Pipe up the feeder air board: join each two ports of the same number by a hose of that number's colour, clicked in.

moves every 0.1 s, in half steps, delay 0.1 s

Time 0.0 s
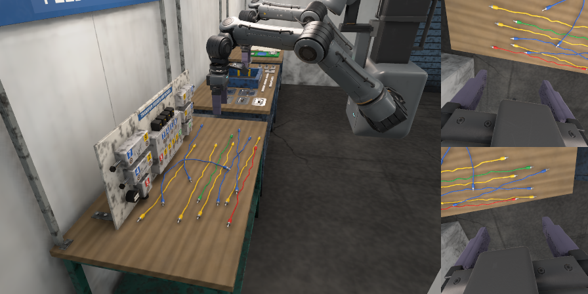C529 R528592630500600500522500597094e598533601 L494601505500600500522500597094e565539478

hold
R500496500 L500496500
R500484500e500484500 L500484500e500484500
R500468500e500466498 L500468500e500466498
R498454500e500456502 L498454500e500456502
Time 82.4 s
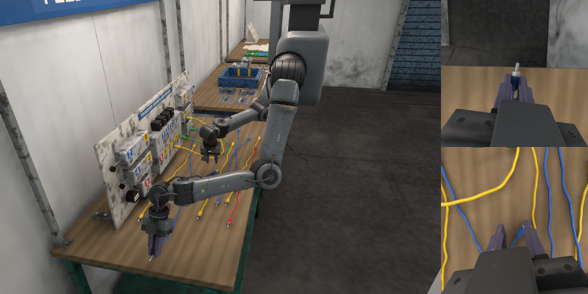C529 R482699567504593538600500490033e546647608 L436700422486592464407500537014e532644459

hold
hold
hold
hold
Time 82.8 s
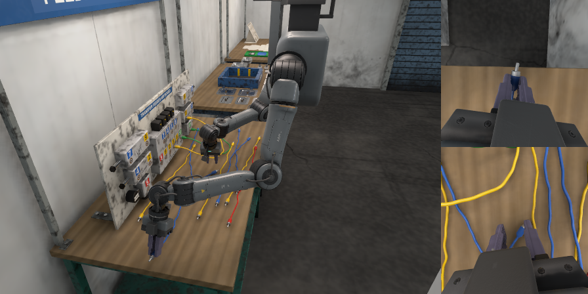C529 R482699567504593538600500490033e546647608 L436700422486592464407500537014e532644459

hold
hold
hold
hold
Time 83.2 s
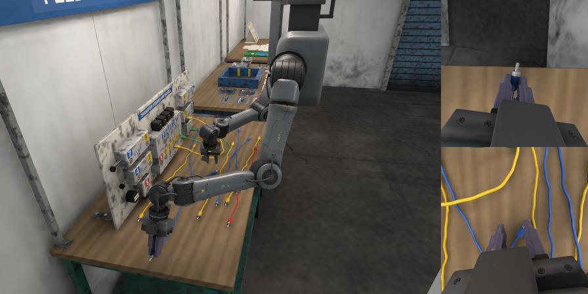C529 R482699567504593538600500490033e546647608 L436700422486592464407500537014e532644459

hold
hold
hold
hold
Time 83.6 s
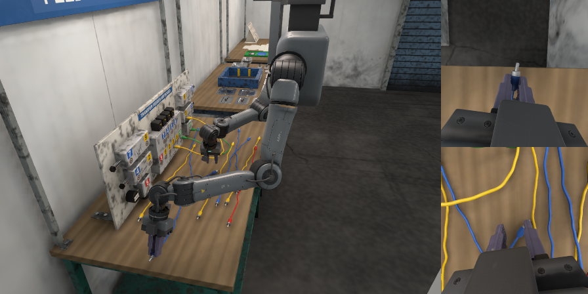C529 R482699567504593538600500490033e546647608 L436700422486592464407500537014e532644459

hold
hold
hold
hold
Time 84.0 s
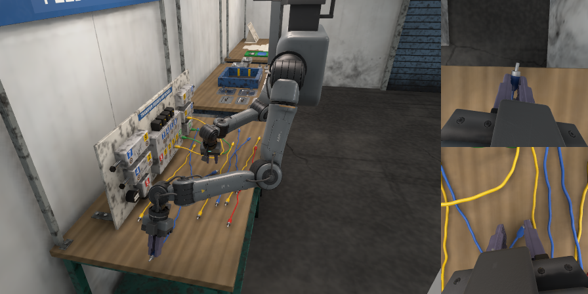C529 R482699567504593538600500490033e546647608 L436700422486592464407500537014e532644459

hold
hold
hold
hold
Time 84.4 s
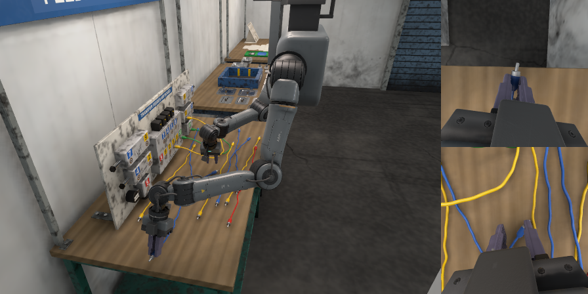C529 R482699567504593538600500490033e546647608 L436700422486592464407500537014e532644459

hold
hold
hold
hold
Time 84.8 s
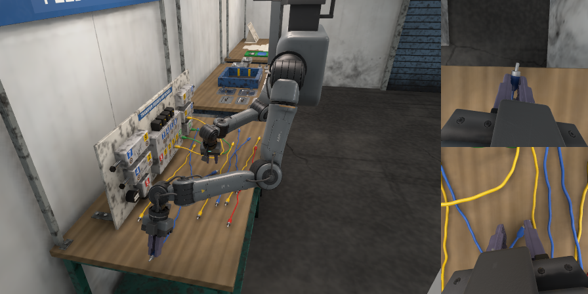C529 R482699567504593538600500490033e546647608 L436700422486592464407500537014e532644459

hold
hold
hold
hold
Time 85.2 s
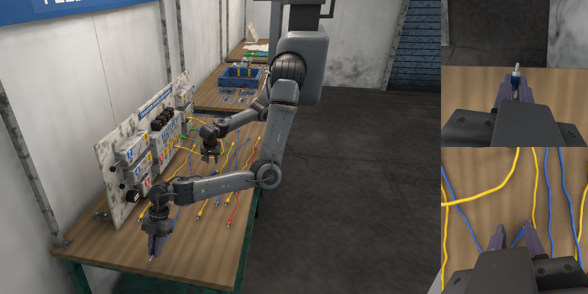C529 R482699567504593538600500490033e546647608 L436700422486592464407500537014e532644459

hold
hold
hold
hold
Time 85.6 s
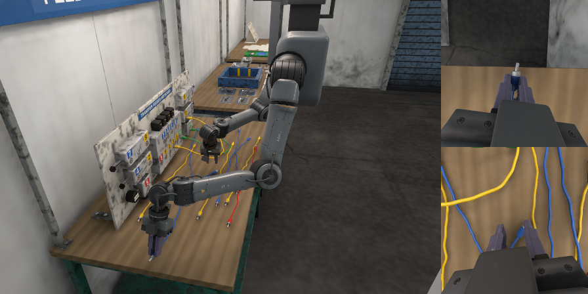C529 R482699567504593538600500490033e546647608 L436700422486592464407500537014e532644459

hold
hold
hold
hold
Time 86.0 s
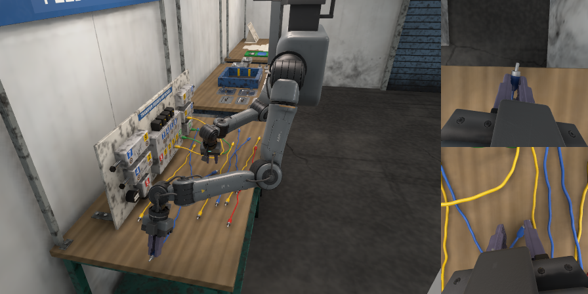C529 R482699567504593538600500490033e546647608 L436700422486592464407500537014e532644459

hold
hold
hold
hold
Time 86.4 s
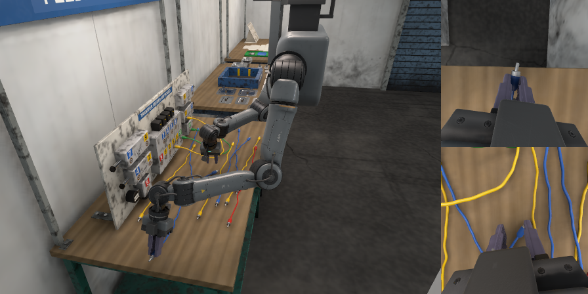C529 R482699567504593538600500490033e546647608 L436700422486592464407500537014e532644459

hold
hold
hold
hold
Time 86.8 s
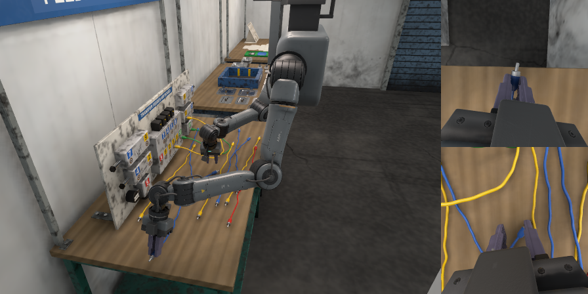C529 R482699567504593538600500490033e546647608 L436700422486592464407500537014e532644459

hold
hold
hold
hold
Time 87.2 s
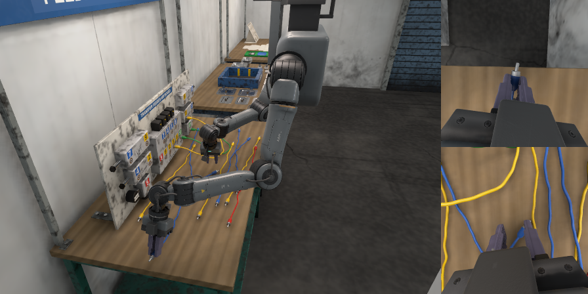C529 R482699567504593538600500490033e546647608 L436700422486592464407500537014e532644459

hold
hold
hold
hold
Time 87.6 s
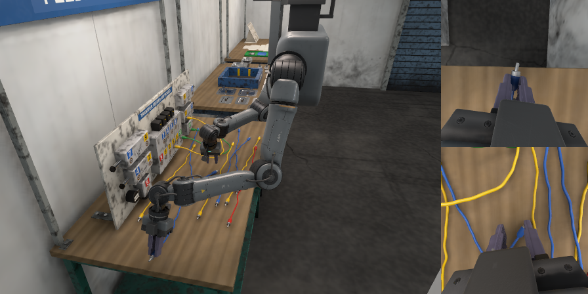C529 R482699567504593538600500490033e546647608 L436700422486592464407500537014e532644459

hold
hold
hold
hold
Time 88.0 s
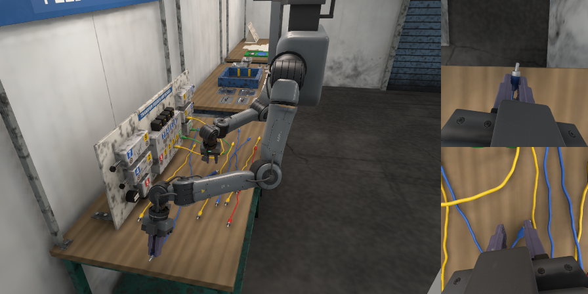C529 R482699567504593538600500490033e546647608 L436700422486592464407500537014e532644459

hold
hold
hold
hold
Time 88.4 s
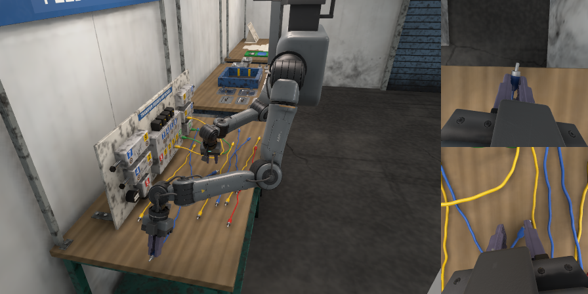C529 R482699567504593538600500490033e546647608 L436700422486592464407500537014e532644459

hold
hold
hold
hold
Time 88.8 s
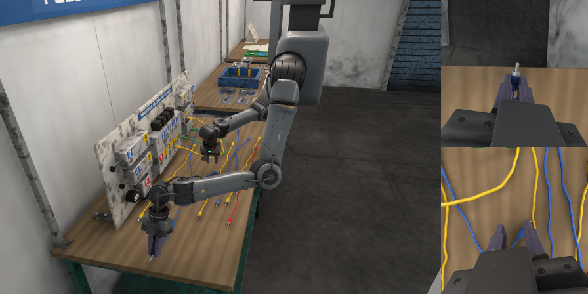C529 R482699567504593538600500490033e546647608 L436700422486592464407500537014e532644459

hold
hold
hold
hold
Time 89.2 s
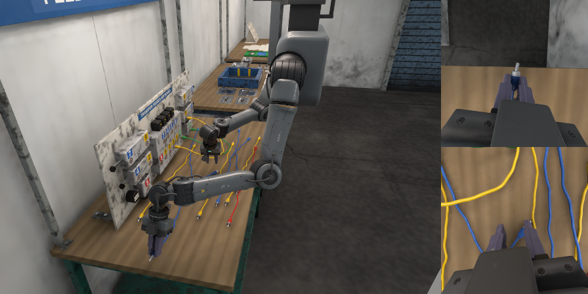C529 R482699567504593538600500490033e546647608 L436700422486592464407500537014e532644459

hold
hold
hold
hold
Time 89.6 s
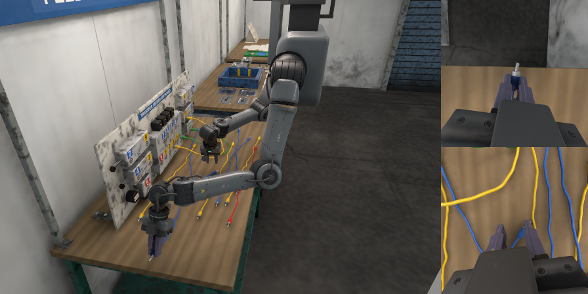C529 R482699567504593538600500490033e546647608 L436700422486592464407500537014e532644459

hold
hold
hold
hold
